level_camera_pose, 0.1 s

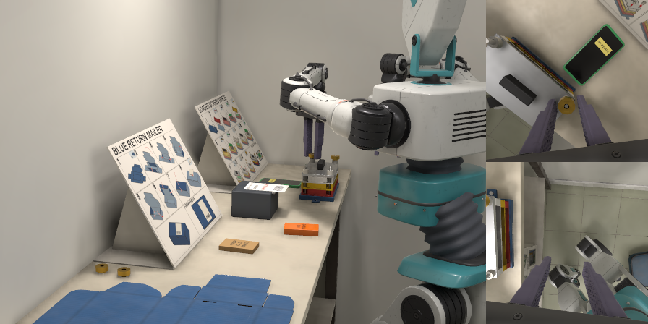R 436 413 1975, 0 100 0, 95 0 -30, 54. L 230 455 2127, 0 100 0, -59 0 80, 35. Base. Camera 561, 0 22 97, 100 -1 0
R609603744500600500595500470054 L557614782500600500441500580035 B500500500

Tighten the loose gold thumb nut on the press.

L557614782500600500437500578016
